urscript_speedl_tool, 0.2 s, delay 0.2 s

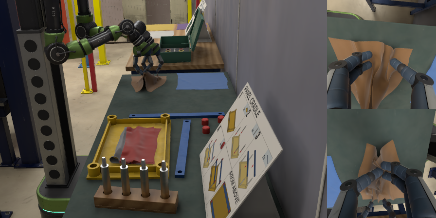R -124 576 1786, 0 100 0, -100 0 5, 0, tips 0 -6 142, 12 7 144, -12 7 144. L -84 624 1959, -1 100 0, 100 1 -5, 35, tips 0 26 145, 12 -26 146, -12 -26 146. Base. Camera 668, -2 40 92, 100 4 0

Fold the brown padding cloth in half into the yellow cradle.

speedl(in_tool([0.000, 0.000, 0.000, 0.00, 0.00, 0.00]), a=5) # right
rq_move(255) # right
set_thumb([0.000, 0.000, 0.000]) # right
set_index([0.000, 0.000, 0.000]) # right
set_middle([0.000, 0.000, 0.000]) # right
speedl(in_tool([0.001, -0.010, 0.006, 0.00, 0.00, 0.00]), a=5) # left
rq_move(230) # left
set_thumb([0.000, -0.031, -0.013]) # left
set_index([0.000, 0.022, -0.008]) # left
set_middle([0.000, 0.024, -0.008]) # left
set_base([0.000, 0.000, 0.00])
